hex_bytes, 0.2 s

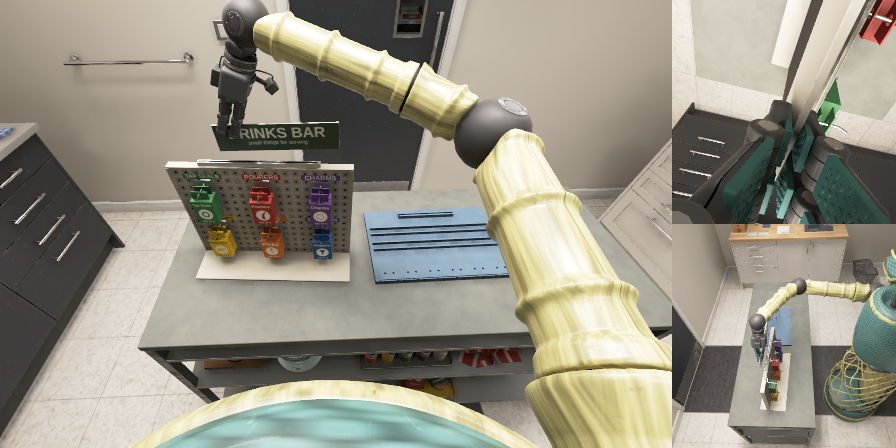R -252 362 655, -38 93 1, -2 0 -100, 3. Base. Camera 795, 0 73 69, 100 0 0

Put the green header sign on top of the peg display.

6CF8D17F180F803806FFC800800800
